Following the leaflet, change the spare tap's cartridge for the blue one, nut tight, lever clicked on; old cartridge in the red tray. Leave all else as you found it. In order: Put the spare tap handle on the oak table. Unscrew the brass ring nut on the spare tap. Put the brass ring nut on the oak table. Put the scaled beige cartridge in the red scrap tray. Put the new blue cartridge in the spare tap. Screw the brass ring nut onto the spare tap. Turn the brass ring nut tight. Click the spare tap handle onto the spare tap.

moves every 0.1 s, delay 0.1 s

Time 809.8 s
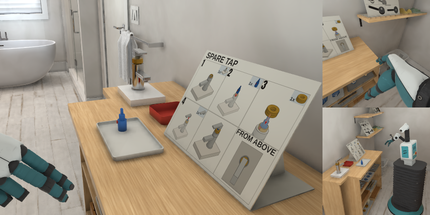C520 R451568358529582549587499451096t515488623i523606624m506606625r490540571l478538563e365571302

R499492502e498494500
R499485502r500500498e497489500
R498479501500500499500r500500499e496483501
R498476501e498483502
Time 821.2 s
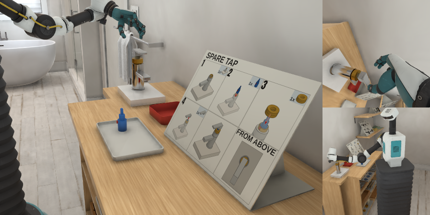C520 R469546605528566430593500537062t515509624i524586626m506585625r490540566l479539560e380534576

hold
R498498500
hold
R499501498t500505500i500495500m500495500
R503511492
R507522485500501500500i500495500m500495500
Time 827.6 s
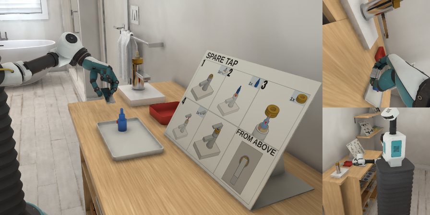C520 R448592536522581446593500537026t515526624i524567626m506567625r490542556l478542551e361563497

R499533501500500500500
R499518500
R500506501
R499504501t503525492i498487496m500488496
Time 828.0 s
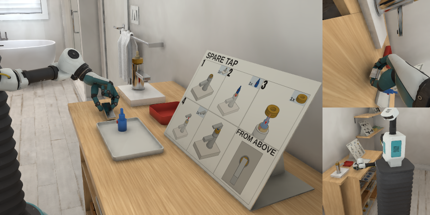C520 R448605536521581446593500537026t515526624i524567626m506567625r490542556l478542551e357565500

Rt501509498i499496499m500496499
Rt500499500i500501500m500501500
Rt500497500i500503500m500503500
Rt500496500i500505500m500505500
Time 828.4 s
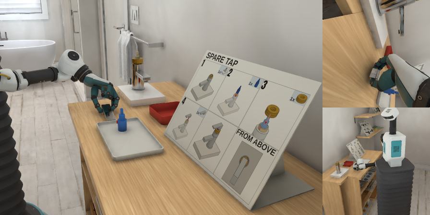C520 R448606536522581446593500537028t515525624i524568626m506568626r490542556l478542551e357565500

Rt500493500i500507500m500507500r500500503l500499504
Rt500495500i500504500m500504500r500499504l500499503
Rt500498500r500500505l501498506
Rr500500504l501499503
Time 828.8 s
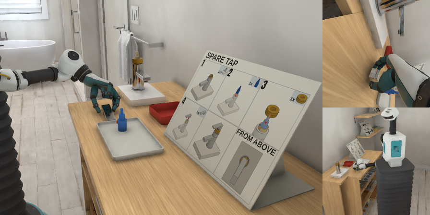C520 R448605536522581446593500537041t515518624i524575626m506575626r490542559l478541554e357565500

Rt500501500r500500503l500500503
Rl500500502
Rr500500502
hold
Rl501500501
Rr500499501
hold
R500499501r500499501
Rr500499501
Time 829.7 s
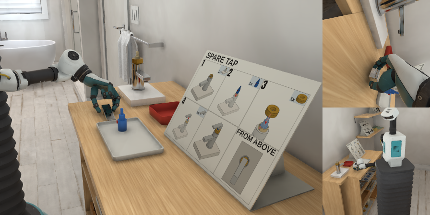C520 R448605536522581446593500537041t515519624i524575626m506575626r490541565l479539559e357565500

R500499502
R500499501
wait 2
R499487502t500491500i500509500m500509500
R498475504
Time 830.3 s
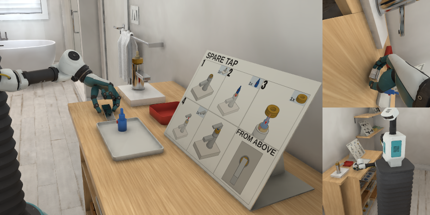C520 R449606537522581446593500537041t515519624i524575626m506575626r490540566l479539559e357565500

R499460508501502500500
R501454512502505499500
R508454521505512498500
R513462529508519497500
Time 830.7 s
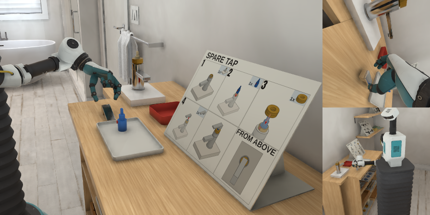C520 R448595538521582446594500535058t515511624i524583626m506584626r490540566l479539559e360564501

R518469535511524496500
R518475535511525496500
R519476535512526496500
R518476534512526496500
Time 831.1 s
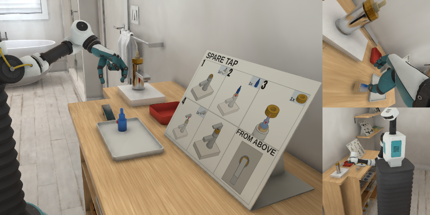C520 R454581550511587452599492509058t515510624i524584626m506584626r490540566l479539559e369564523

R517476534512526496500
R517476534512526495500
R517476533511526495500
R517477533511525495500
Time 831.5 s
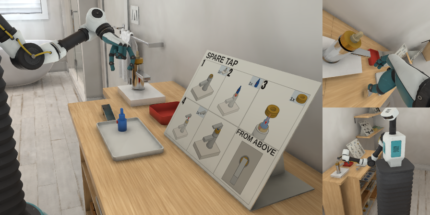C520 R461572564500594466595489471058t515510624i524584626m506584626r490540566l479539559e379556544

R517476533512526496500
R516477533512526496500
R516476532512525495500
R515477531512524495500
